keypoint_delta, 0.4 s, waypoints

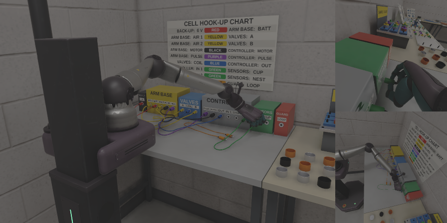R 412 463 1233, 29 88 36, 78 0 -63, 2, tips 17 34 106, 19 57 108, 7 45 63, -10 42 56, -22 42 51. Base. Camera 509, -1 29 96, 100 4 0

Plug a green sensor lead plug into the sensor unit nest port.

R502500504503500497497500503t502519489i503481487m500500500r500500500l500500500 B500500500
